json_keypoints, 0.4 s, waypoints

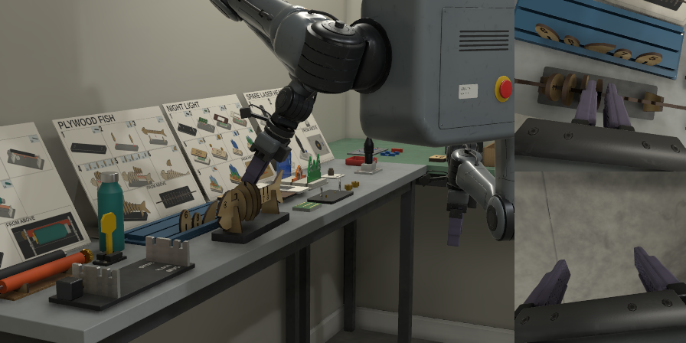R 324 -431 812, 9 -1 -100, 60 -80 6, 94. L 513 69 984, 45 26 -85, 50 -87 0, 15. Base. Camera -1063 1220 1321, 79 -59 -16, -60 -80 -1
{"right": {"points": [313.1, -429.4, 931.4, 289.5, -385.3, 808.3, 357.9, -476.2, 815.4]}, "left": {"points": [459.0, 37.8, 1086.1, 522.3, 53.7, 983.8, 504.7, 84.5, 983.8]}, "base": [0.0, 0.0, 0.000]}

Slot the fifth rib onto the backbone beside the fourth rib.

{"right": {"points": [313.2, -429.0, 931.8, 289.6, -384.9, 808.7, 357.9, -475.9, 815.8]}, "left": {"points": [474.9, 46.0, 1123.8, 540.6, 43.3, 1021.5, 530.9, 80.5, 1021.5]}, "base": [0.0, -0.1, 0.000]}
